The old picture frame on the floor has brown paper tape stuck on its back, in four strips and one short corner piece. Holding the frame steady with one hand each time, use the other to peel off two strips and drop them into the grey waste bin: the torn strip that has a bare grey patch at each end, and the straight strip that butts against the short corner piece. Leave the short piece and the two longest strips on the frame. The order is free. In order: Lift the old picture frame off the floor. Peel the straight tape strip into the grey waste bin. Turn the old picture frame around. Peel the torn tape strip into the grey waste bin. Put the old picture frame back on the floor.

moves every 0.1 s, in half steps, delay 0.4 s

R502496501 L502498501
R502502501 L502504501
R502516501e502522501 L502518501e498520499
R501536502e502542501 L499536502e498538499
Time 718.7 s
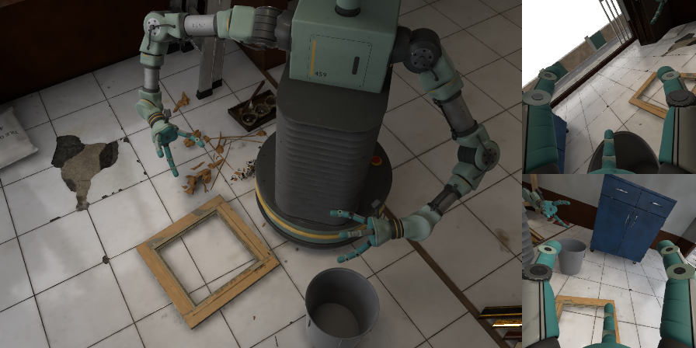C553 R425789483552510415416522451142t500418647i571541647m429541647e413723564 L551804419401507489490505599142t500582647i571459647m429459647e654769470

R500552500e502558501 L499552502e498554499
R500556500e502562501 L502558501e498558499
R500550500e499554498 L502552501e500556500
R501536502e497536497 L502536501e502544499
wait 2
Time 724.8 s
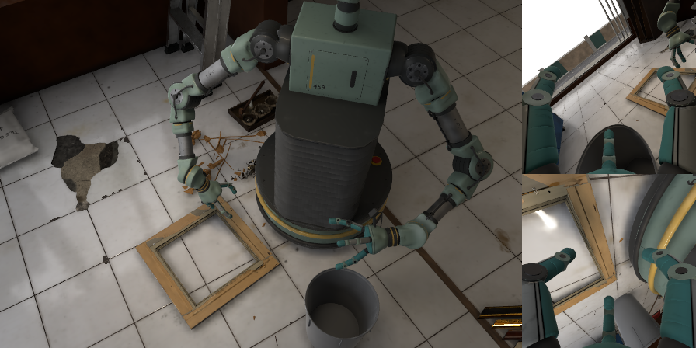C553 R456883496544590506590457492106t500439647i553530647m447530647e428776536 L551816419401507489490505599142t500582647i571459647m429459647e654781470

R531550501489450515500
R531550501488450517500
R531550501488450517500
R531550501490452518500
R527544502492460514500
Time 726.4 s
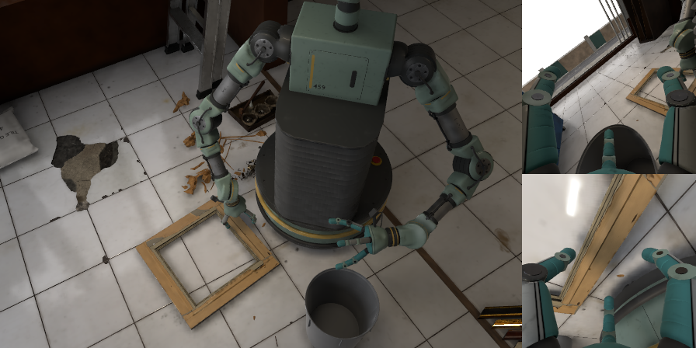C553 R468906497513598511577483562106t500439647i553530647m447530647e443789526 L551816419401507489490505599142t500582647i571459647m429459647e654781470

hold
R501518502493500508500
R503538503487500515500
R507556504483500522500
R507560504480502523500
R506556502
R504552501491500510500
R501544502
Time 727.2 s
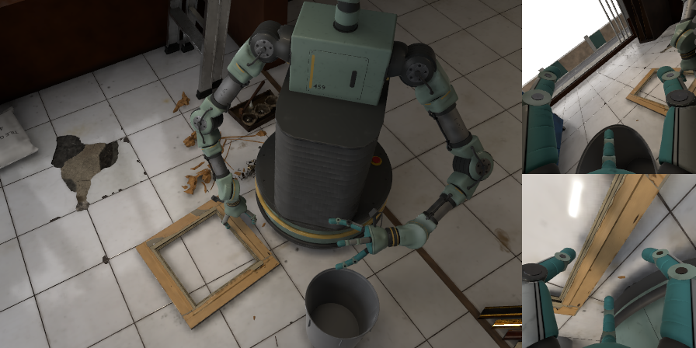C553 R468909497509599508577488562106t500439647i553530647m447530647e447792527 L551816419401507489490505599142t500582647i571459647m429459647e654781470

R502538501
R500528500
R499520498
R498512499
hold
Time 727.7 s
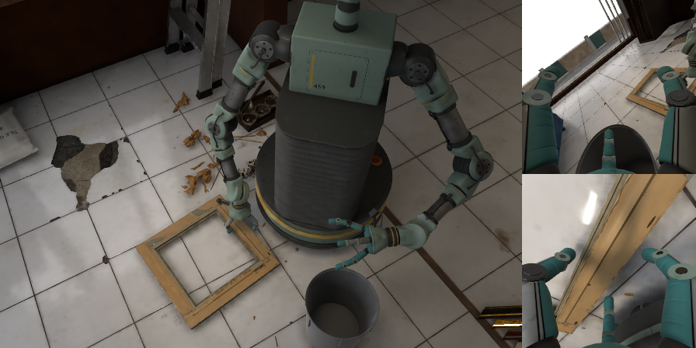C553 R469920497500600500578500562106t500439647i553530647m447530647e459799526 L551816419401507489490505599142t500582647i571459647m429459647e654781470

R499500502
Rt500507500i497498500m503498500
Rt500513500i490495500m510495500
Rt500512500i490495500m510495500
Rt500498500i500500499m500500499
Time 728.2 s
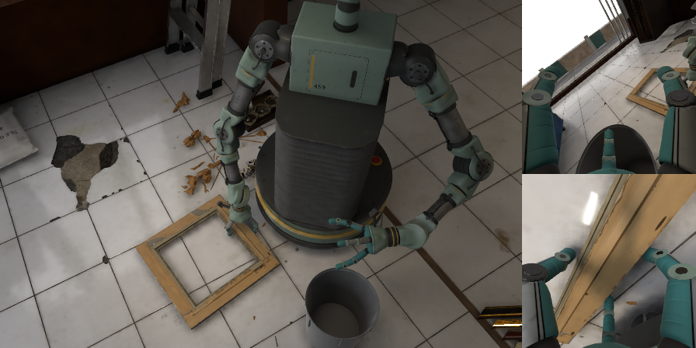C553 R468924497500600500578500562106t500439647i553530647m447530647e463800524 L551816419401507489490505599142t500582647i571459647m429459647e654781470

Rt500504500i494495500m506496500
Rt500515498i481487497m519488497
Rt500529495i466480491m534480491
Ri470481492m529481492
Rt500532493i477480492m521481492
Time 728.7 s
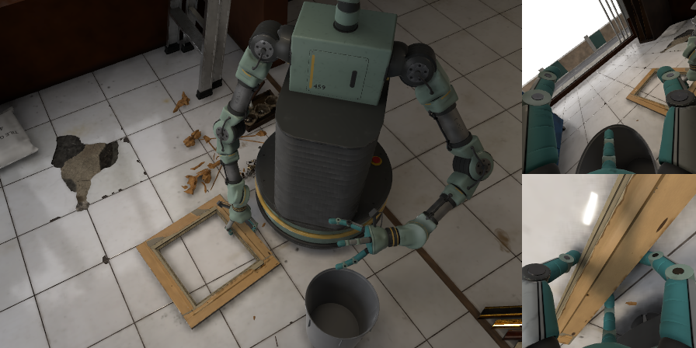C553 R469924497500600500578500562093t500445647i546527647m454528647e463800524 L551816419401507489490505599142t500582647i571459647m429459647e654781470

Rt500525496i495484498m505484498
Rt500520497i503486499m498486499
Rt500516498i507489500m493489500
Rt500514499i508491500m492491500
Rt500514499i508493500m492493500
hold
R498490499500500500500t500513499 Lt500492500i493504500m507504500
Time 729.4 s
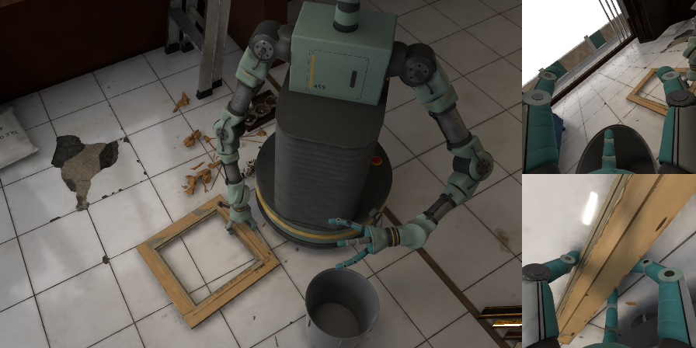C553 R469924497500600500578500562073t500446646i531524646m469524645e463800524 L551816419401507489490505599142t500582647i571459647m429459647e654781470

R499478498503500497500 Lt500488500i489506500m511506500
R495456496507500492500 Lt500489500i490506500m510506500
R492434493510500486500m495493501 Lt500491500i491505500m509505500
R488408490514500481500i505493501 Lt500494500i492505500m508505500
R485386487520500475500 Lt500495500i496502500m504502500
R480372483523500472500 Lt500495500i497502500m503502500
R475364480524500470500t500515499i503491500m496491500 Lt500501500i494503500m506503500
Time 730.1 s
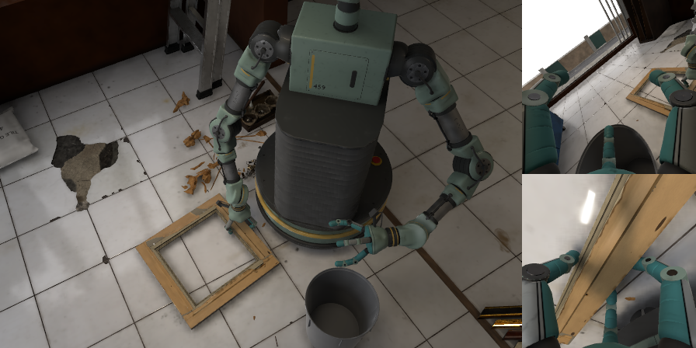C553 R468919497504600503578495562076t500446647i534525646m466525646e456797525 L551816419401507489490505599121t500569647i559466647m441466647e654781470

R470364476524500468500t500516499i502490499m497489499 Lt500488501i478513499m522513499
R464366473524500468500i502489499m498489499 Lt500498500i499500500m501500500
R460368467524500468500t500517498m498489499
R455370463524500468500 Lt500504499i511494500
R451374460524500470500t500518498i502489499m498489499 L502492501496500501500
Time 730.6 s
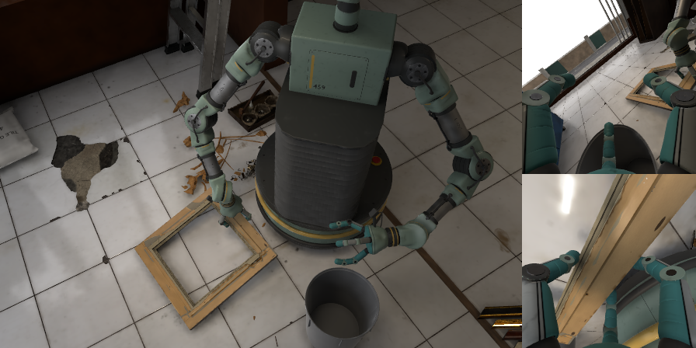C553 R464896494521596517575472560076t500445647i534524646m466524646e436783524 L551816419401507489490505599100t500562647i548472647m452472647e654781470

R450376460524500470500 L502480501489502501500
R452378458524502470500t500519498 L502464499480502502500
R452376458524502468500 L503446497472504504500
R456376458524504468500t500520498 L506434495463504504500m499500500
R461372455522506469500 L506426495461504505500
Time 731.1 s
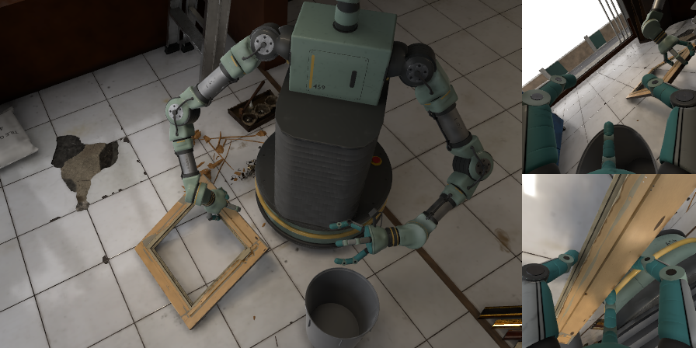C553 R456871487541585533566447553076t500444647i534523646m466523646e426770517 L551815419401507489490507599106t500561647i553470647m448469647e655781470

R470372455521510471500i493493498m507493498 L506422495459504504500
R474370455518514474500 L506422495459504504500
R479370452518516476500 L506424495457506504500
R484370449516520476500i496492499m505493499 L507424496457506504500
R493372446516522476500t500513499i497495500m503496500 L506424495458506506500
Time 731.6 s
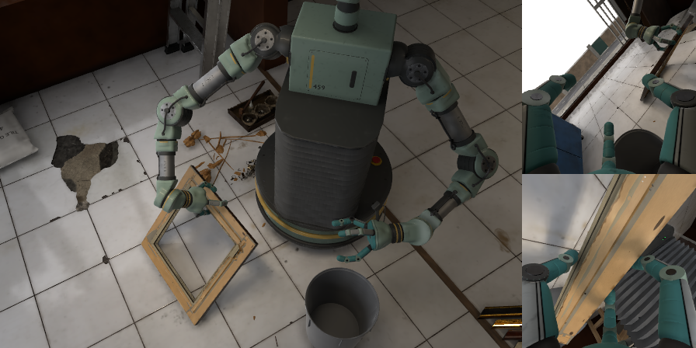C553 R448846479560567544554426540075t500444647i533522646m466522645e423761506 L552803418400502491492529595106t500561647i553470647m447469647e658778470

R500380444515526477500t500491501i513507502m487507502 L506422495458504506500
R508386440513526479500t500489502 L506426495458504506500
R508418454511520485500 L505444497470504503500
R506452475
hold
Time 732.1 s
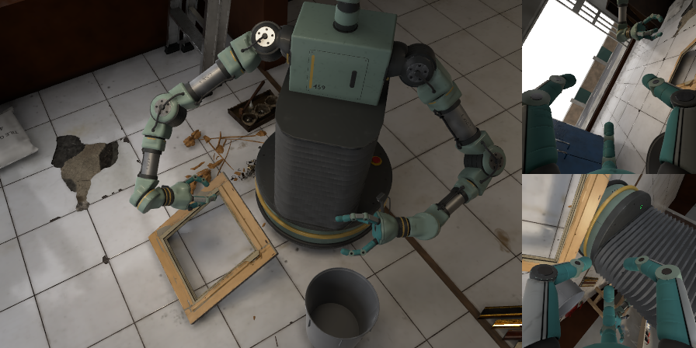C553 R446821469576551541544414525056t500462645i530517645m470517645e420752500 L553788417400497495494554584106t500561647i553470647m447469647e661774468

hold
R502496501
hold
hold
R502516513495496503500t500494500i505503501m495503501
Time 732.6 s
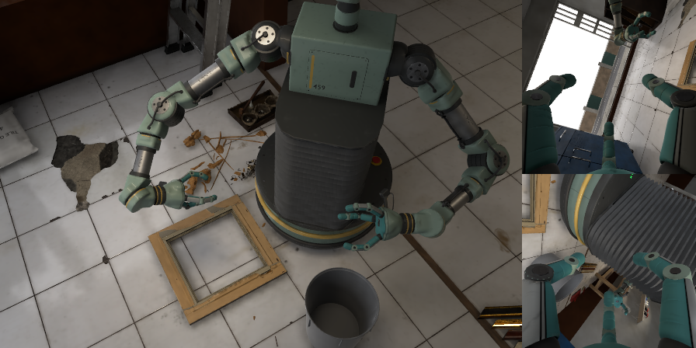C553 R446810462582543537540410516079t500452647i541524646m459524646e420749498 L553781417400495497495565576106t500561647i553470647m447469647e662772467

R505536526491490508500t500486500i512507501m488507501
R506568548483482514500i511506500m489506500
R509590561477476520500
R510608572474472523500i503502499
R511614574472472523500
R513614575472472523500
R512614577470470522500
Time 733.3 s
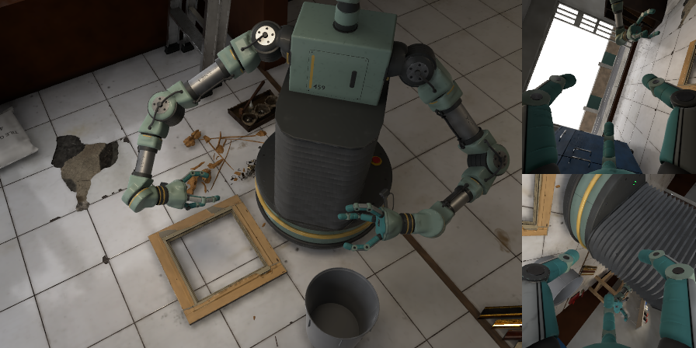C553 R447817467578549539543413524103t500440647i551529647m449529647e419752502 L553781417400495497495565576106t500561647i553470647m447469647e662772467

R512614577470470524500
R512616577470470524500
R512616577472470525500
R517616576472470525500
R519616575472470525500
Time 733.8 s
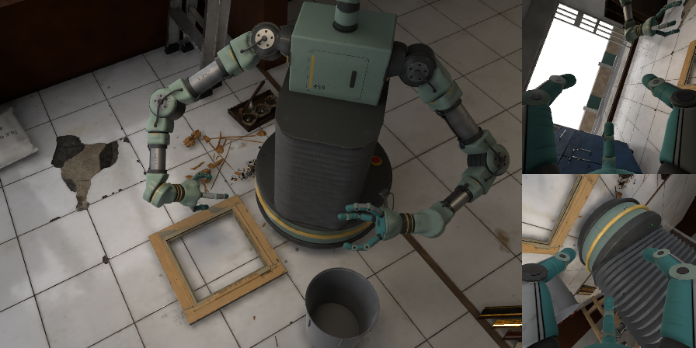C553 R449841482561567542548427548107t500439647i553531646m447530647e419758513 L553781417400495497495565576106t500561647i553470647m447469647e662772467

R523616576470470524500
R525616575470470522500
R527616575470470522500
R528616573470470522500
R528616573472472525500
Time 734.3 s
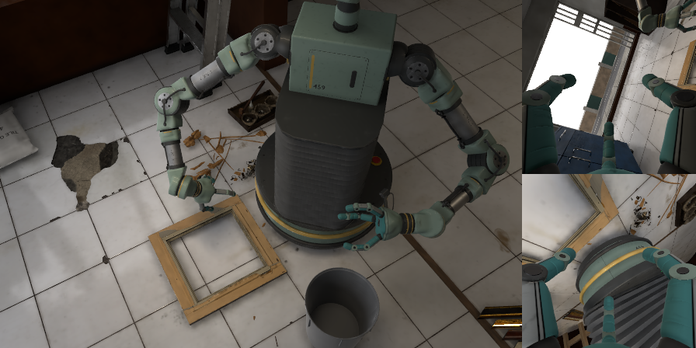C553 R451865497539584538546446570107t500439647i553531646m447530647e421765522 L553781417400495497495565576106t500561647i553470647m447469647e662772467

R530618574472472525500
R530614572472472525500
R527600563475474520500
R523576549479478515500
R514546531486486511500
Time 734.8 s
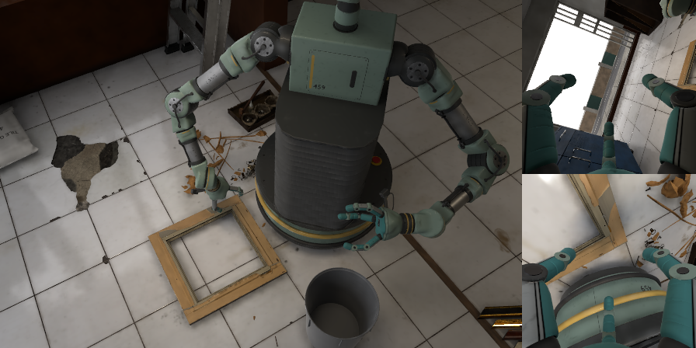C553 R455889511518595526537469587107t500439647i553531646m447530647e428776530 L553781417400495497495565576106t500561647i553470647m447469647e662772467

R506522516
hold
hold
hold
R500498500
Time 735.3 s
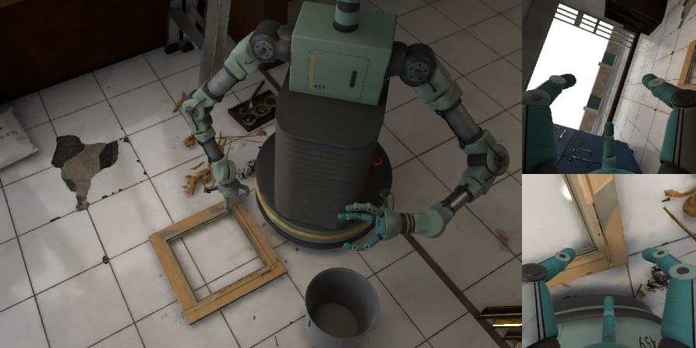C553 R459906521504599514526485596107t500439647i553531646m447530647e437785537 L553781417400495497495565576106t500561647i553470647m447469647e662772467

R499508502496500501500
R501528504489500503500
R502546509482500505500
R503556511477500506500
R503556511480500504500
R502554509
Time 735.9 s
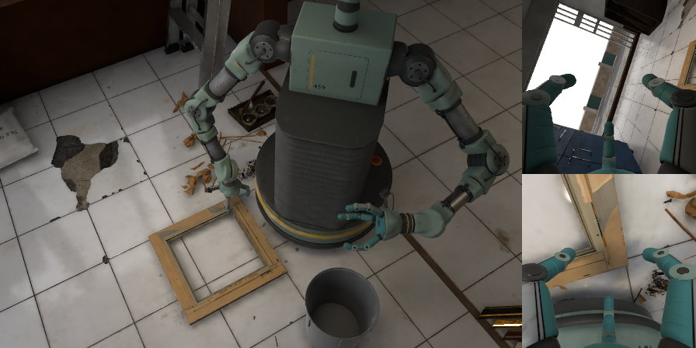C553 R459908522503599512525488596107t500439647i553531646m447530647e439786538 L553781417400495497495565576106t500561647i553470647m447469647e662772467

R503548505
R501542502498500501500
R500534500
R498524499
R499516498
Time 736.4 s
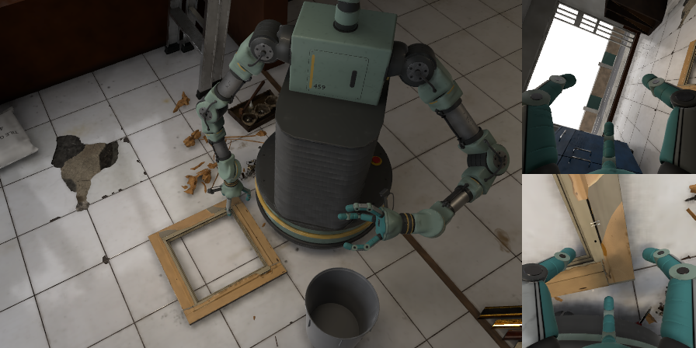C553 R460920523501600500525499597107t500439647i553531646m447530647e449794541 L553781417400495497495565576106t500561647i553470647m447469647e662772467

hold
hold
hold
Rt500511500i492495501m508495501
Rt500514500i489493501m511494501
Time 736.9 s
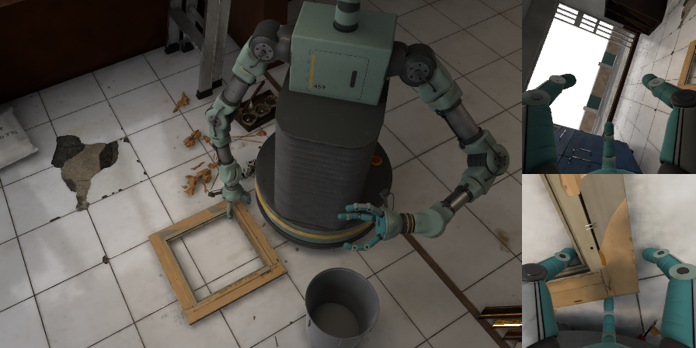C553 R459925523500600500525500597107t500439647i554531646m447531646e455797537 L553781417400495497494565576106t500561647i553470647m447469647e662772467

hold
R501502502i489494500m510494500
Rt500499500i490494500m510494500
Rt500491500i490494499m510494499
Rt500499500m508496500
Rt500520497i474485494m526485494
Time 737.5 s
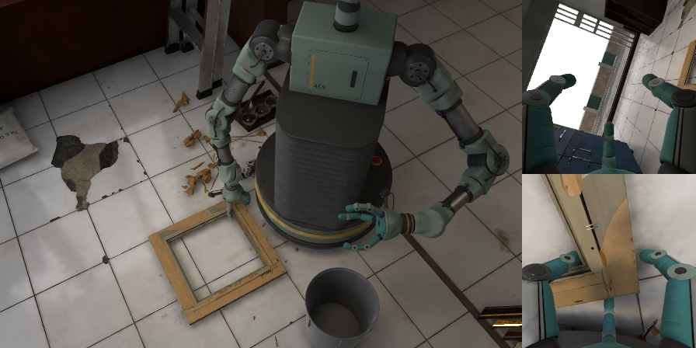C553 R459924523500600500525500597092t500450647i548528647m452528647e455797537 L553782417400495497494565576106t500561647i553470647m447469647e662772467

Rt500535492i461478485m540478485
Rt500537490i458476481m542476481
Rt500534490
hold
hold
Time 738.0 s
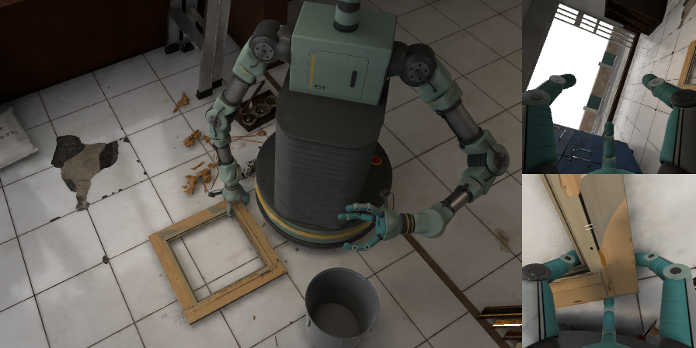C553 R460925523500600500525500597077t500450647i539522646m461523646e455797537 L553782417400495497494565576106t500561647i553470647m447469647e662772467

R500488500500500500500t500532491i460477481m539477482
R499472498504500499500
R498448493509500498500
R495426488513500498500e420450501
R494400484516502494500e404434492
R493382481521502494500t500531492i461476482e399424482
